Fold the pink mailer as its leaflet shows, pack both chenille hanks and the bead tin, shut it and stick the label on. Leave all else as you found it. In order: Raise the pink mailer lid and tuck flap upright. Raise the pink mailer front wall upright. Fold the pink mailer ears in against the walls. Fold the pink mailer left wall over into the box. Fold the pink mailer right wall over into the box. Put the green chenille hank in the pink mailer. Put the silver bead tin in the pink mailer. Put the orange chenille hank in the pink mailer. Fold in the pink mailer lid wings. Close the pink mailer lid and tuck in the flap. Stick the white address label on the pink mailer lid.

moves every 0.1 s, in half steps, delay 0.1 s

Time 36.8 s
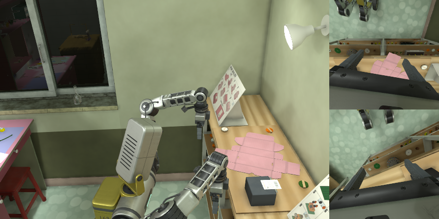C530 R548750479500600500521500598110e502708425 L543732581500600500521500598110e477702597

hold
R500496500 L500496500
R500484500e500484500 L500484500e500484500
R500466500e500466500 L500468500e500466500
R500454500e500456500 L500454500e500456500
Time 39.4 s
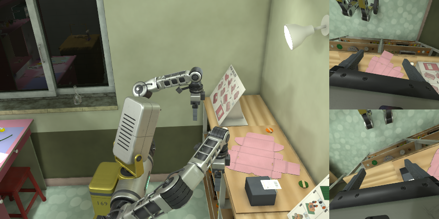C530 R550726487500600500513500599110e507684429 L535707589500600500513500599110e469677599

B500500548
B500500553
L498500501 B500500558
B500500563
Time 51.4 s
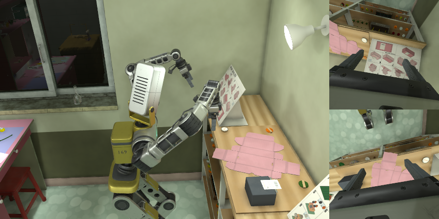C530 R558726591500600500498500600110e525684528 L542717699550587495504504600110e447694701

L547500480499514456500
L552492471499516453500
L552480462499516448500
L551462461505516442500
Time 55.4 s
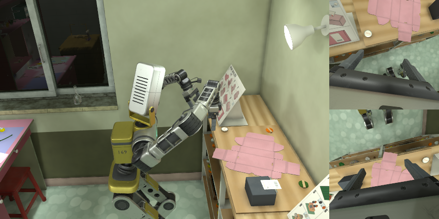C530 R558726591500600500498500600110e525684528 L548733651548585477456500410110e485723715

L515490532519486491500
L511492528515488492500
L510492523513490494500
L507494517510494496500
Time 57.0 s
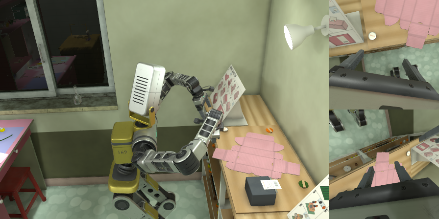C530 R558735573507582556503443582056e517704482 L560740639539592501466515407110e508709701

R501526459540506497500e444582440 L517528450
R501508486514502498500e486550481 L504510483498500504500
Re510536499 L500500503
Re513534502
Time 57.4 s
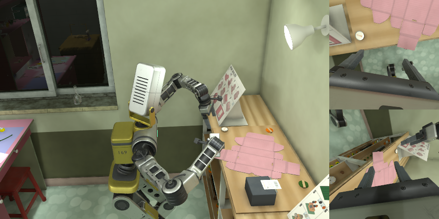C530 R558741564511560579503420560056e506723467 L564746627530595501465512407110e518708691

Re514536504
Re515538505
Re515540505
Re515540508 Le502500499
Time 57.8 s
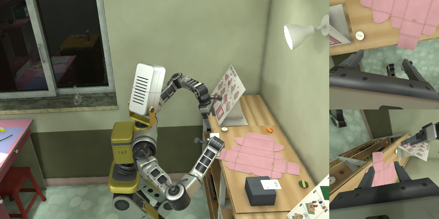C530 R558741564511561579503421561056e509731468 L564746627530595500465511407110e518708692

Re515540511
Re518544514
Re516542515
Re519544518
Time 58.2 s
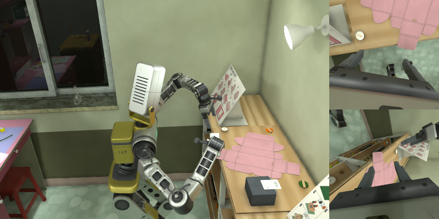C530 R558741564511561579503421561056e512740470 L564746627530595500465511407110e518708692

Re520546523
Re522550528
Re522550534 L500498500
R498502501e523554538
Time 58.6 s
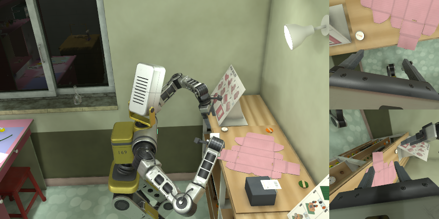C530 R558741564511561579503421561056e516750475 L564746627530595500465511407110e518708692

Re523550541
Re525552550
R500500500500500500489e523550554
R501512486516502500500e490574540 L507514481500500506500
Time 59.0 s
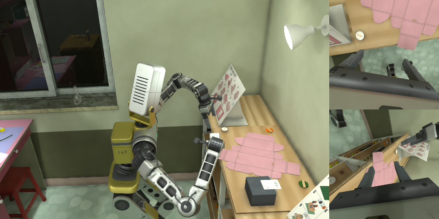C530 R558741564511561579503420561056e521761484 L564746628530595500465511407110e518708692

R501528465540504497500e437600513 L516532454501500513500
R502540448554506495500e398610499 L521544433500500518500
R501542441561506494500e383606512 L523550426500500521500
R501542441561506494500e390596535 L523556426500500521500
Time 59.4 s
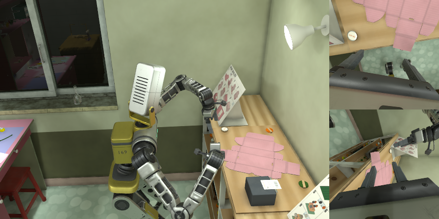C530 R558746557514539591503408539045e510781489 L567751619522598500464509407110e525708684

R502538448551506495500 L526558424500500521500
R501528462537504497500 L526556427499500520500
R500514482518502500500 L520546440499500517500
R500504494 L513532460499500511500
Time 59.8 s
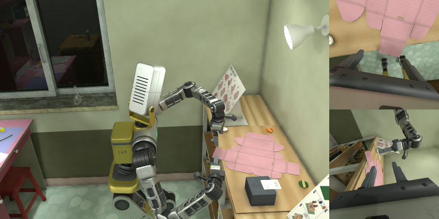C530 R558753546519502598500400502045e492797496 L572764603506600500463502407110e536713667

L506516479500500506500
R501500502500500500500
L500500500
R498500501
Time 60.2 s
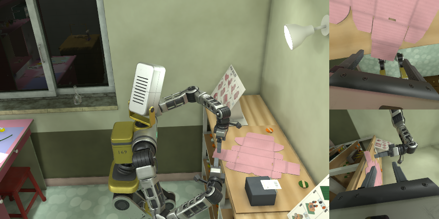C530 R559754546519500598500400500045e491797497 L574768597500600500463500407110e539716660

L500510500
L502546499
L502578496
L502570496
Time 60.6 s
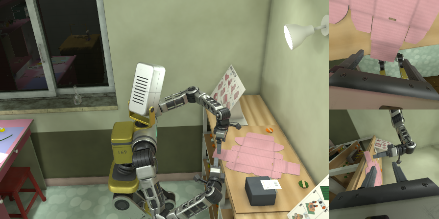C530 R558754546519500598500400500045e491798497 L574772597500600500463500407110e539718660

L500540497
L500516500
hold
hold
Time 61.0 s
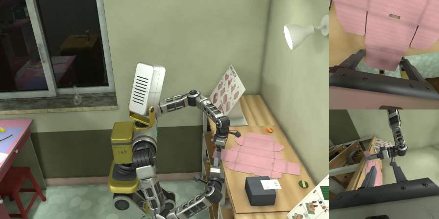C530 R558754546519500598500400500045e491798497 L574782597500600500463500407110e540723660

L500502500500500500481
hold
hold
hold
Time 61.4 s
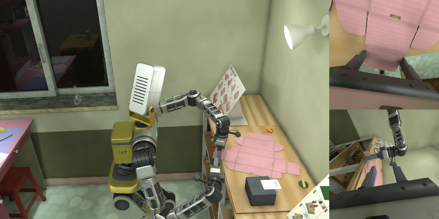C530 R558754546519500598500400500045e491798497 L574782597500600501463501407095e540723660

hold
L500500500498500501494
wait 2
L484498488500496500500
L463494473500490500500
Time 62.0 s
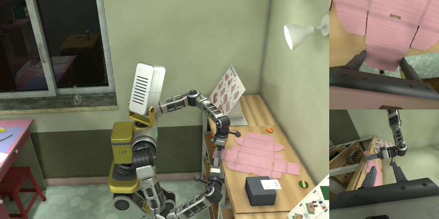C530 R558754546519500598500400500045e491798497 L574782597500600500463500407095e540723660

L442492458500486500500e500480484
L428496451500482500500
L420500451500480500500
L416500456498480501500
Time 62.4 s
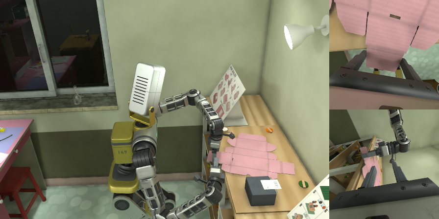C530 R558754546519500598500400500045e491798497 L563781589500600500473501404095e540720657

L416498462498480501500
L414500466500480500500
L414500472500480500500
L416500477500480500500
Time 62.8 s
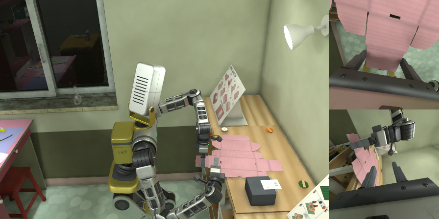C530 R558754546519500598500400500045e491798497 L545781580500600500488500401095e541717652

L430500484498484501500
L450500491498488501500
L473500497
hold
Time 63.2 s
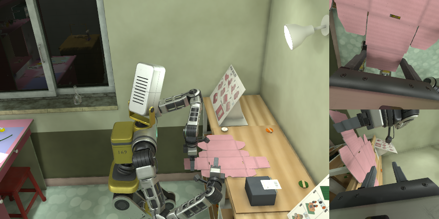C530 R558754546519500598500400500045e491798497 L530781577500600500500500400095e540715647

hold
L500500500500498500500
hold
hold
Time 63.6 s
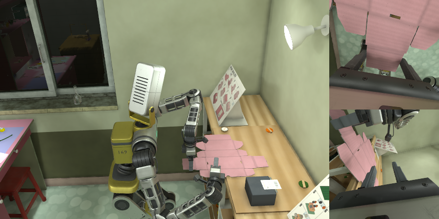C530 R558754546519500598500400500045e491798497 L529781577500600500501500400095e540715647

L502500499500500500515
hold
L500500500
hold
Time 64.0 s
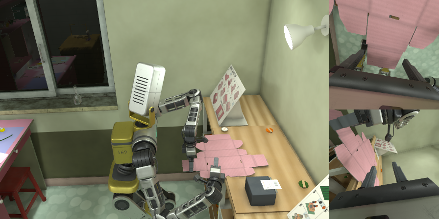C530 R558754546519500598500400500045e491798497 L529781577500600500502500400110e540715647

L500494500
L500470500
L503446500
L517444504490498498500
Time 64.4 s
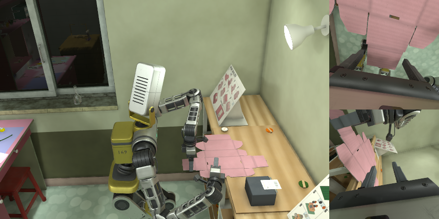C530 R558754546519500598500400500045e491798497 L529779577500600500502500400110e540713647

L533454508478496496500
L539458511473494494500
L540462513473494494492
L544474523473494494500
